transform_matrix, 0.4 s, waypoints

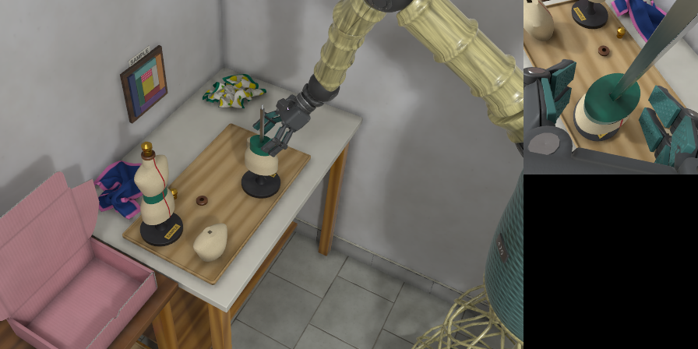R 710 -475 201, 68 20 -71, 28 -96 0, 87. Base. Camera 695 712 1276, 1 -70 -72, -100 -3 1
matrix: 0.678 0.276 0.681 0.710 0.194 -0.961 0.197 -0.475 0.709 -0.001 -0.705 0.201; gripper: 0.087
base: 0.000 0.000 0.000

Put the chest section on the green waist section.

matrix: 0.698 0.250 0.671 0.661 0.176 -0.968 0.178 -0.437 0.694 -0.006 -0.720 0.237; gripper: 0.100
